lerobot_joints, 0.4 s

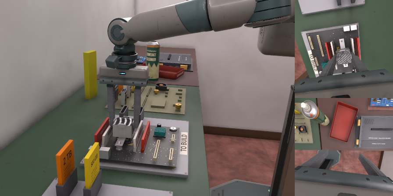R joints 102 59 -85 125 -76 99 -113, 475 -296 270, 0 0 -100, 0 -100 0, 128. L joints 95 77 -110 86 -88 75 -74, 525 634 74, 0 0 -100, 99 13 0, 58. Torso joints 789. Base. Camera 265 1342 411, 25 -91 -33, -96 -27 3
{"right_j1.pos": 102.0, "right_j2.pos": 59.0, "right_j3.pos": -85.3, "right_j4.pos": 124.8, "right_j5.pos": -76.3, "right_j6.pos": 98.7, "right_j7.pos": -112.9, "right_grip.pos": 100, "left_j1.pos": 95.3, "left_j2.pos": 77.3, "left_j3.pos": -109.8, "left_j4.pos": 86.5, "left_j5.pos": -88.0, "left_j6.pos": 75.3, "left_j7.pos": -73.6, "left_grip.pos": 46, "t1.pos": 789.4, "forward.pos": 0.0, "left.pos": 0.0, "turn_left.pos": 0.0}

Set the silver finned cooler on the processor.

{"right_j1.pos": 102.0, "right_j2.pos": 59.0, "right_j3.pos": -85.2, "right_j4.pos": 124.8, "right_j5.pos": -76.3, "right_j6.pos": 98.7, "right_j7.pos": -112.9, "right_grip.pos": 100, "left_j1.pos": 95.2, "left_j2.pos": 77.2, "left_j3.pos": -109.7, "left_j4.pos": 86.2, "left_j5.pos": -87.8, "left_j6.pos": 75.5, "left_j7.pos": -73.8, "left_grip.pos": 53, "t1.pos": 789.3, "forward.pos": 0.0, "left.pos": 0.0, "turn_left.pos": 0.0}
